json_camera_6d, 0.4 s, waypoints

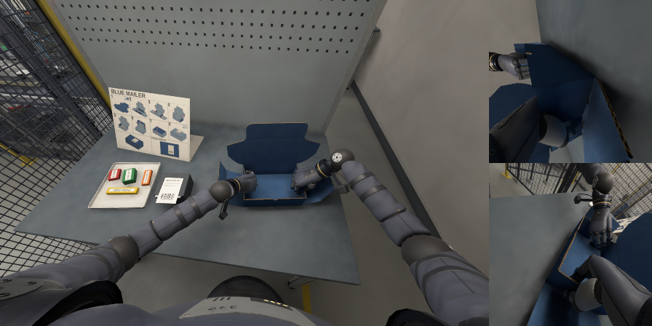R 233 123 732, 5 62 78, -100 3 4, 0, tips 12 38 123, 18 49 123, 5 50 126, -12 51 123, -28 49 110. L 4 77 778, -9 -23 97, -99 -11 -12, 0, tips 16 -42 122, 18 -54 126, 3 -51 125, -12 -47 121, -28 -48 109. Base. Head 4 51. Camera 680, 0 -63 -78
{"right": {"position": [0.233, 0.123, 0.732], "rotation": [0.000, 0.783, -0.622, -0.999, 0.031, 0.039], "gripper": 0.000, "thumb": [0.012, 0.038, 0.123], "index": [0.018, 0.049, 0.123], "middle": [0.005, 0.050, 0.126], "ring": [-0.012, 0.051, 0.123], "little": [-0.028, 0.049, 0.110]}, "left": {"position": [0.004, 0.077, 0.778], "rotation": [-0.136, 0.967, 0.214, -0.986, -0.112, -0.122], "gripper": 0.000, "thumb": [0.016, -0.042, 0.122], "index": [0.018, -0.054, 0.126], "middle": [0.003, -0.051, 0.125], "ring": [-0.012, -0.047, 0.121], "little": [-0.028, -0.048, 0.109]}, "base": [0.000, 0.000, 0.000], "head": [0.076, 0.889]}

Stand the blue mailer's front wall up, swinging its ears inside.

{"right": {"position": [0.234, 0.129, 0.733], "rotation": [-0.009, 0.777, -0.630, -0.999, 0.025, 0.045], "gripper": 0.000, "thumb": [0.021, 0.067, 0.110], "index": [0.020, 0.037, 0.118], "middle": [0.005, 0.042, 0.121], "ring": [-0.011, 0.044, 0.120], "little": [-0.029, 0.048, 0.109]}, "left": {"position": [0.001, 0.081, 0.784], "rotation": [-0.148, 0.958, 0.247, -0.985, -0.120, -0.126], "gripper": 0.000, "thumb": [0.018, -0.067, 0.110], "index": [0.019, -0.034, 0.118], "middle": [0.004, -0.043, 0.121], "ring": [-0.012, -0.045, 0.120], "little": [-0.028, -0.048, 0.109]}, "base": [0.000, 0.000, 0.000], "head": [0.075, 0.889]}
